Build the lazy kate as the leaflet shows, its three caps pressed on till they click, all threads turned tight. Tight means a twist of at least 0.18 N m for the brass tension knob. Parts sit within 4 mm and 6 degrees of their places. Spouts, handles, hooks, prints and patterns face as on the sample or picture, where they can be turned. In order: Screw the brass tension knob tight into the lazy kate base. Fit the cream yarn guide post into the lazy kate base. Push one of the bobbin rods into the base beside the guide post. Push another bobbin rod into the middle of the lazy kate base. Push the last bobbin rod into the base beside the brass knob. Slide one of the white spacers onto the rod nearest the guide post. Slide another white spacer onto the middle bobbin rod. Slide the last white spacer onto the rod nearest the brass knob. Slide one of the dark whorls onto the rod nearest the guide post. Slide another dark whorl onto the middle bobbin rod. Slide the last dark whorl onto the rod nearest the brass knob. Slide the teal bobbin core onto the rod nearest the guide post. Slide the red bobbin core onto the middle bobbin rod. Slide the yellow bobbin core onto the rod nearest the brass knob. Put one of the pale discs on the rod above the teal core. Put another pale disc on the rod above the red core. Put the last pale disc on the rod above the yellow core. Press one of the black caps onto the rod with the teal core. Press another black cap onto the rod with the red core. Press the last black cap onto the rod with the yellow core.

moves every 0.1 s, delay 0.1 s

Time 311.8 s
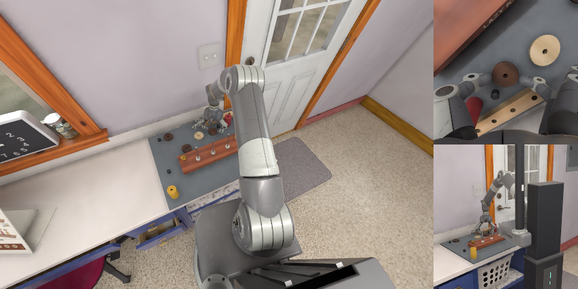C556 R494716424495599489403498525054t500460663i530624657m500538665r470625657e521583360 E485556

hold
hold
R500501500t500502500m500498500
Rt500504499i500498501m500494499r500497503
Ri500496504r500494505
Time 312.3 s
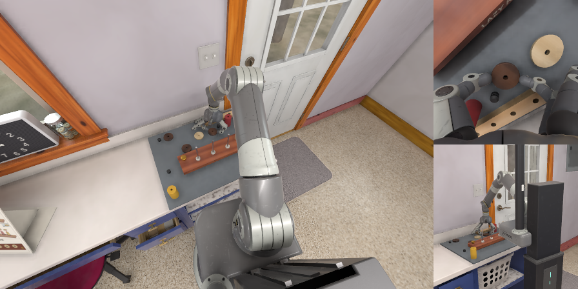C556 R494716424495599489403498525053t500460663i530624658m500537665r470625657e521583360 E485556

Ri500495505r500493506
Ri500492506
Ri500494505r500494504
Ri500497502r500495504
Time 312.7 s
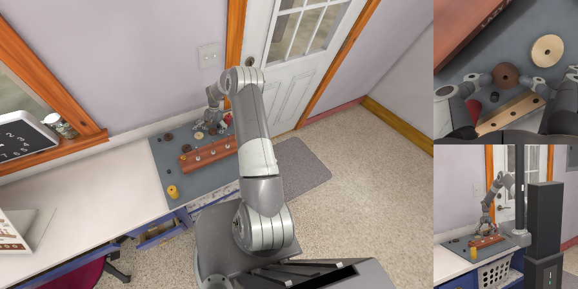C556 R494716424495599489403498525052t500461662i530616664m500537665r470618663e521583360 E485556

hold
R500500500r500495503
R500499500i500504497r500498501
hold
